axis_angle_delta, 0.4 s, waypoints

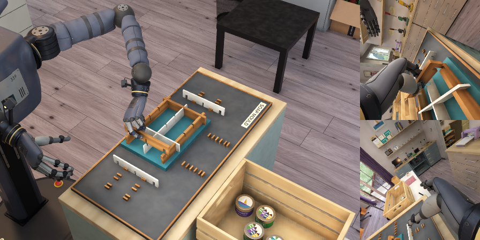R 517 -139 325, 63 66 -41, 71 -71 -6, 96, tips 15 -12 123, 21 106 124, 4 106 125, -13 107 122, -28 104 102. L 512 198 102, 49 -12 -86, 10 99 -8, 5, tips 15 -36 124, 24 -56 125, 6 -56 124, -10 -42 56, -22 -41 51. Camera 1234 -667 1273, -38 60 -70, 85 53 -1

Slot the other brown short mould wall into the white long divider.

right position: 0.0 0.0 0.0
left position: 0.1 0.0 -2.2; gripper: 0.0; thumb: 0.2 -1.5 -0.5; index: -0.1 0.7 -0.3; middle: 0.0 0.5 -0.2; ring: 0.0 0.0 0.0; little: 0.0 0.0 0.0
